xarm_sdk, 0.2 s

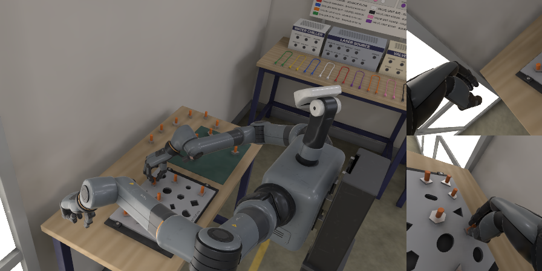R 572 65 48, 1 5 -100, 71 70 4, 4, tips 17 36 123, 24 56 125, 6 56 125, -13 42 57. L 522 456 187, 0 0 -100, -100 0 0, 23, tips 17 -27 124, 25 -66 125, 6 -66 124, -13 -40 66. Base. Camera -109 901 1043, 41 -71 -58, -82 -56 10
right.set_servo_cartesian([572.3, 64.8, 48.3, 177.6, -1.6, 134.4])
right.set_gripper_position(34)
right.move_thumb(16.8, 35.5, 123.3)
right.move_index(24.3, 56.0, 125.1)
right.move_middle(5.6, 55.7, 124.6)
right.move_ring(-13.5, 42.2, 56.9)
left.set_servo_cartesian([522.0, 456.1, 187.3, -180.0, 0.3, -90.0])
left.set_gripper_position(199)
left.move_thumb(16.8, -27.0, 123.7)
left.move_index(25.2, -65.9, 124.6)
left.move_middle(5.6, -66.1, 124.2)
left.move_ring(-13.1, -40.3, 66.5)
base.move(0.0, 0.0, 0.0)

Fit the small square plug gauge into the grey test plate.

right.set_servo_cartesian([572.4, 65.2, 48.9, 177.7, -1.7, 134.4])
right.set_gripper_position(45)
right.move_thumb(16.7, 34.4, 123.4)
right.move_index(24.3, 57.0, 125.2)
right.move_middle(5.6, 56.8, 124.6)
right.move_ring(-13.2, 41.4, 57.4)
left.set_servo_cartesian([522.1, 456.2, 187.2, -180.0, 0.3, -90.0])
left.move_thumb(16.9, -26.9, 123.8)
left.move_index(24.8, -66.2, 125.3)
left.move_ring(-13.4, -40.7, 66.0)
